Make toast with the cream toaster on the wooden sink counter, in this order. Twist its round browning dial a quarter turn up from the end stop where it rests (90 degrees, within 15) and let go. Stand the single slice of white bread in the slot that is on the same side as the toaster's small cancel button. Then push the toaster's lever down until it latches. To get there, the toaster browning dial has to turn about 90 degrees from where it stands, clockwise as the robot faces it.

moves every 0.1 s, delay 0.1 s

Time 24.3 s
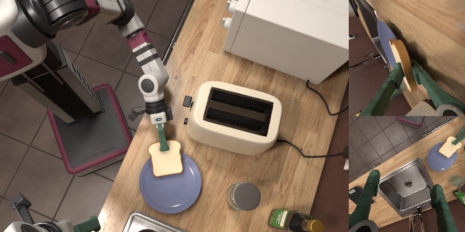C576 R443674229500600500592500539100e392635256 L489762287517553417490585552009e456716384

L500489497
L500483495
L500478493500501501500
L500475490500500502500
L500474488500498505500
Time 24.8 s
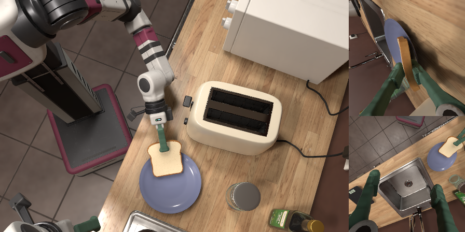C576 R443674229500600500592500539100e392635256 L489755285516553417490585552009e463713386

L500476487500497509500
L501476487501494514500
L502474488502491518500
L505474489502490519500
L507476491502490518500
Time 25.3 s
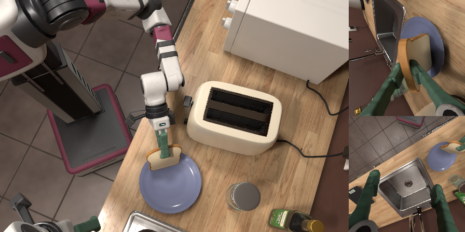C576 R443674229500600500592500539100e392635256 L490742278513557419469580551009e479704382

L506482494502492513500
L504489497501495507500
L501494499500497503500
L500498500500499501500
hold
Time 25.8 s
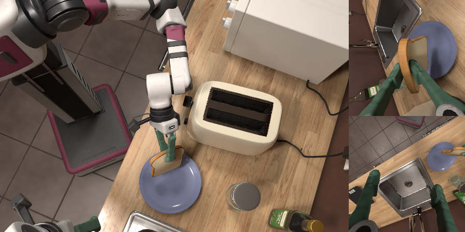C576 R444674229500600500592500539100e392635256 L493733275511562422447570548009e488697378

hold
hold
hold
hold
hold
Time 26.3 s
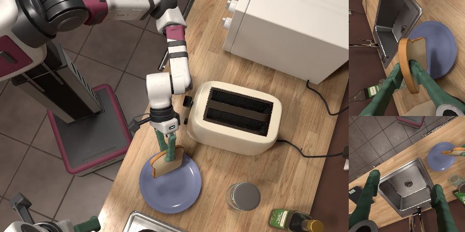C576 R444674229500600500592500539100e392635256 L493733275511562422447570548009e488697377

hold
hold
hold
hold
hold
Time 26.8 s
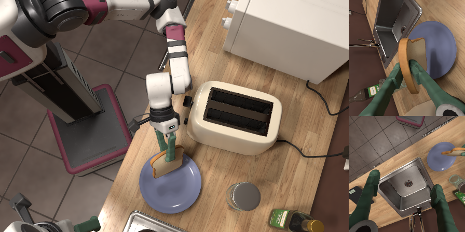C576 R444674229500600500592500539100e392635256 L493733275511562422447570548009e488697377

hold
hold
hold
hold
hold
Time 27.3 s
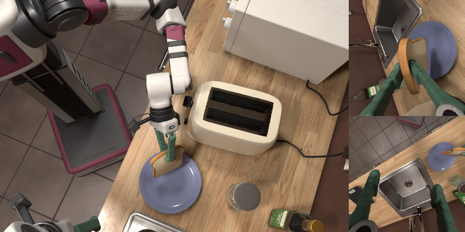C576 R444674229500600500592500539100e392635256 L493733275511562422447570548009e488697377

hold
L503496499501498503500
L508491497502495505500
L515483496504491509500
L521476495505486513500
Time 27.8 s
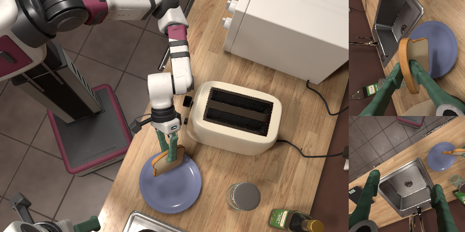C576 R443674229500600500592500539100e392635256 L494731274511563424443567547009e490695376

L526471495505482515500
L527468496505479516500
L527465498505478515500
L526465501504477514500
L525465503503476513500
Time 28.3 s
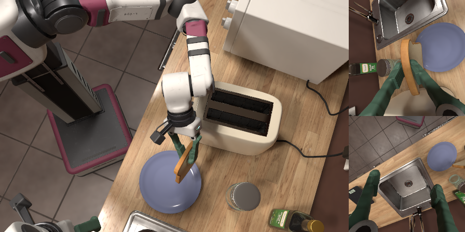C576 R444674229500600500592500539100e392635256 L508715272516574435414543528009e502678367

L524465505503476512500
L523466508503476512500
L522467511503476511500
L521468513502476511500
L521470516502475511500
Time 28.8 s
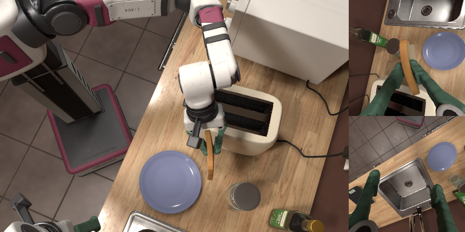C576 R444674229500600500592500539100e392635256 L521696276524583449403520487009e507663362

L520475519503475510500
L519479522503475510500
L518485525504475510500
L517491528505476510500
L516497530506476510500
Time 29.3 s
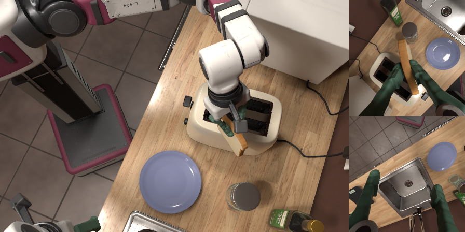C576 R444674229500600500592500539100e392635256 L531684285526590464415503447009e507653361

L515502531507476510500
L514507531507476510500
L513511532507476510500
L511514531507478510500
L509515527506481509500
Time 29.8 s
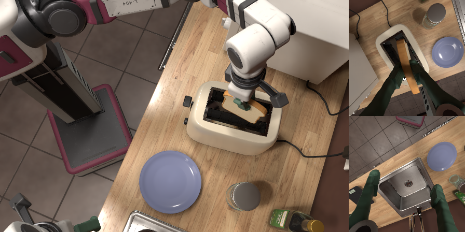C576 R444674229500600500592500539100e392635256 L541685304517598487452497412009e507651361

L506513519505486506500
L503510512503492503500
L501505505502496501500
hold
hold
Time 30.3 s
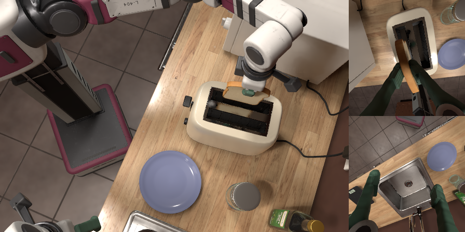C576 R444674229500600500592500539100e392635256 L544691313508600497473500404009e507653362

L499499500
hold
hold
hold
hold
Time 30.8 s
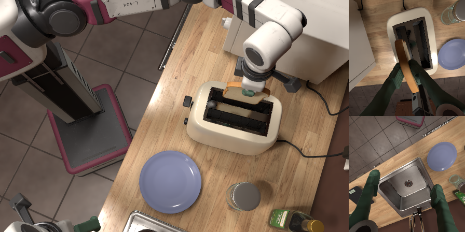C576 R444674229500600500592500539100e392635256 L544691313509600498473500404009e507653361

hold
hold
hold
hold
hold
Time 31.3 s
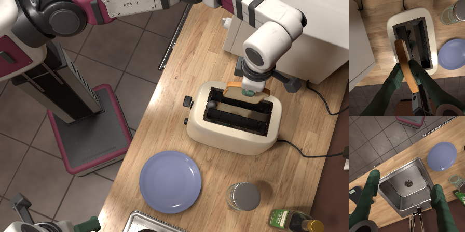C576 R443674229500600500592500539100e392635256 L544691313509600498473500404009e507653361

hold
hold
hold
hold
L500502500
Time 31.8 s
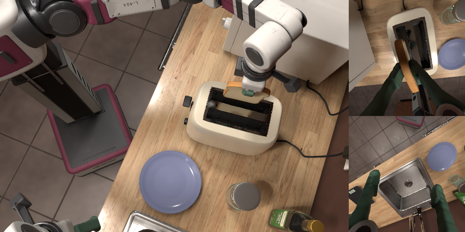C576 R444674229500600500592500539100e392635256 L544691313509600498473500404009e507653361

L500505500
L501510500
L501514500499501500500
L501516500
L500517500
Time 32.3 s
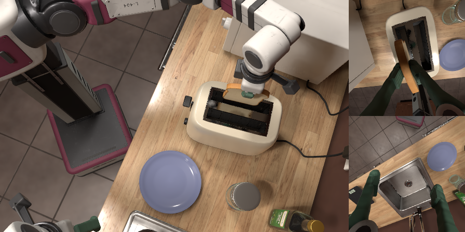C576 R444674229500600500592500539100e392635256 L544695313509600498473500404009e507655362

L500518500
L500520500
L499522499
L499524500
L500524500
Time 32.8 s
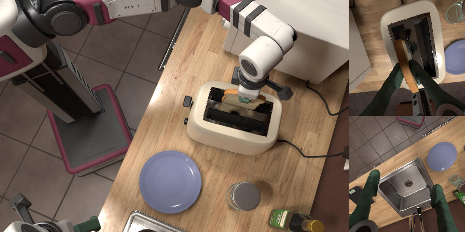C576 R444674229500600500592500539100e392635256 L544706313508600497473500404009e506660363

L500523500
L500517500
L500510500500500500523
L499504500
hold
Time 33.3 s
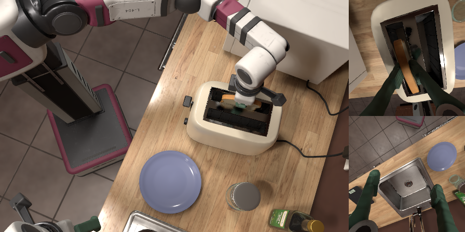C576 R444674229500600500592500539100e392635256 L544717313508600497473500404009e506666363

hold
hold
hold
hold
hold
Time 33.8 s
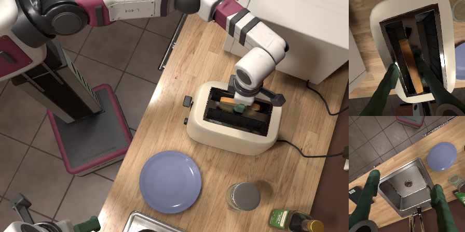C576 R443674229500600500592500539100e392635256 L544717313508600497473500404032e506666363

hold
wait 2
L498495501
L495489502
L489480503
L483474504501501499500
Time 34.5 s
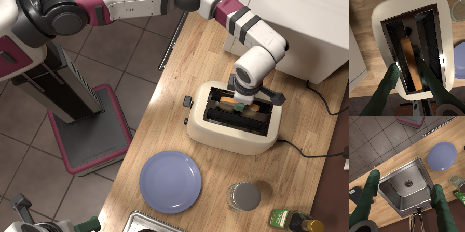C576 R444674229500600500592500539100e392635256 L543715313508600497473500404032e506664364

L476475503503507498500
L472481501505513497500
L470492499508521495500
L470501498510527494500
L471507498510530493500
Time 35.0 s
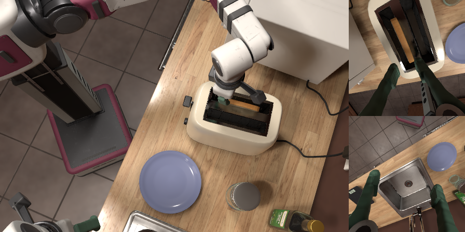C576 R443674229500600500592500539100e392635256 L531705314515599503455509411032e505651369

L472511499509531493500
L471514500508532494500
L470515502507532494500
L470516503506532495500
L470517504506532496500
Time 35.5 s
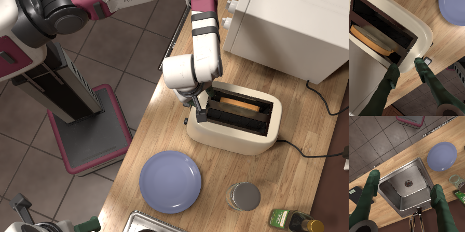C576 R444674229500600500592500539100e392635256 L515711314532595505417531454032e505654370

L473518505505532496500
L477519506505532496500
L483521506504528496500
L490522505503521497500
L497521503502513498500
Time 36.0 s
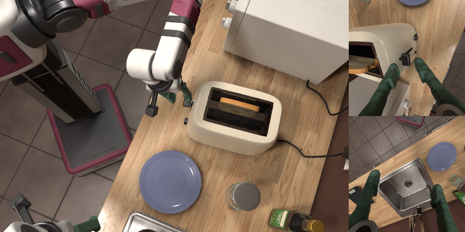C576 R443674229500600500592500539100e392635256 L501721317540591492409541511032e503659374

L501520501501506499500
L502519500500502500500
L501517500
L500516500
L500517500
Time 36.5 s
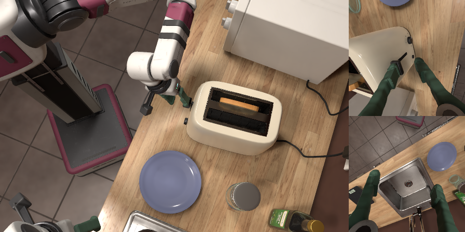C576 R444674229500600500592500539100e392635256 L501732318541591488413542524032e499671379

L500517500
L500516500
L500517500
L500517500
L500516500
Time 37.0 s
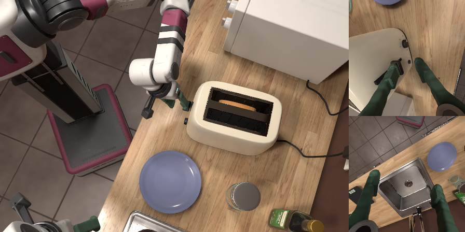C576 R443674229500600500592500539100e392635256 L501741318541590489413543524032e494684381

L499514500
L499509500
L500505500
hold
hold
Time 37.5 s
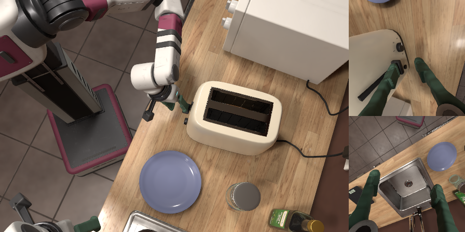C576 R444674229500600500592500539100e392635256 L501748318541591489413542524032e490691383

hold
L500500500
L499499500500500500528
L496496501
L492490501
L488480501501501501500
L484470499501501503500
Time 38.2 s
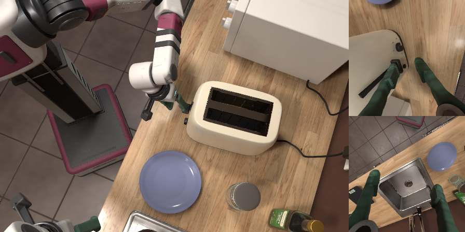C576 R444674229500600500592500539100e392635256 L499746318541591489413542524035e490690383

L484462496501500505500
L485457493502500506500
L487455491503500507500
L489454490503500508500
L490455490502500508500
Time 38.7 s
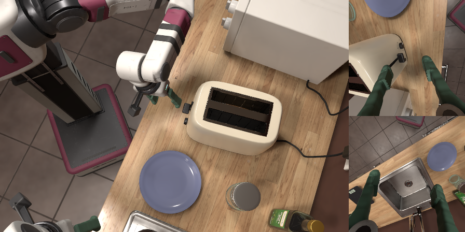C576 R444674229500600500592500539100e392635256 L491725316532594491409534526060e502673373

L490460491502499507500
L492471494502500505500
L495482496501500503500
L498491498
hold
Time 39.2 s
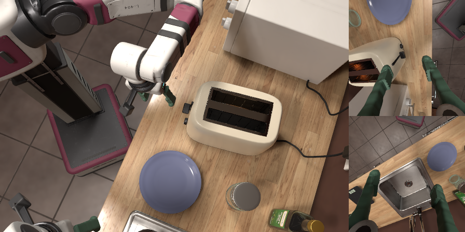C576 R443674229500600500592500539100e392635256 L487707312523597494406523527060e506661364

hold
hold
hold
hold
hold
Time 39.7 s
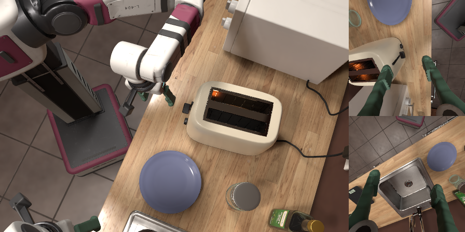C576 R444674229500600500592500539100e392635256 L487706312522597494406523526060e506661364

hold
hold
hold
hold
hold
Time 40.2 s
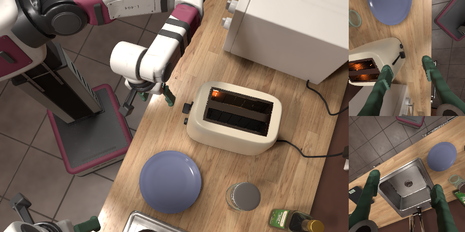C576 R444674229500600500592500539100e392635256 L487706311522597494406523526060e506661364

done
